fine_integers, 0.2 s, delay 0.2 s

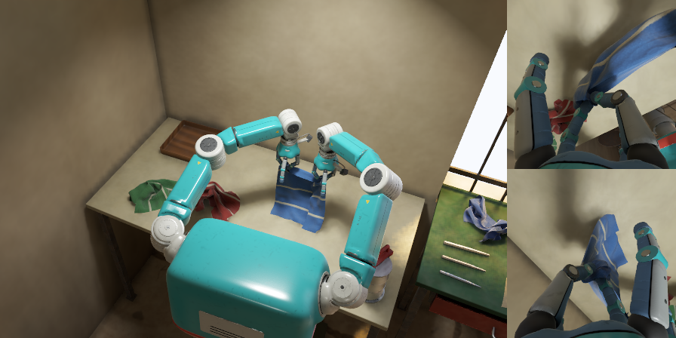R 538 -97 214, 0 -1 -100, -19 98 -1, 0, tips 0 -1 122, 75 0 122, 0 11 121, -75 0 122. L 554 48 212, 0 -1 -100, 4 -100 1, 0, tips 0 7 121, 76 0 122, 0 -4 119, -75 0 122. Base. Camera -667 -269 1460, 66 24 -71, 35 -94 0
53846,-9746,21370,-3056,31231,-214,0,0,-83,12209,7518,0,12210,0,1128,12128,-7534,0,12207,55405,4786,21231,31331,622,-25,0,0,692,12060,7571,0,12180,0,-417,11931,-7541,0,12189,0,0,0

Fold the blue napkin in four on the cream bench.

52781,-10550,25410,-2704,31278,-223,0,0,1938,10610,7549,0,12197,0,-1673,10111,-7509,0,12199,55040,3876,25226,31343,-4,-50,0,0,-942,10939,7609,0,12164,0,1740,10236,-7580,0,12185,0,0,3
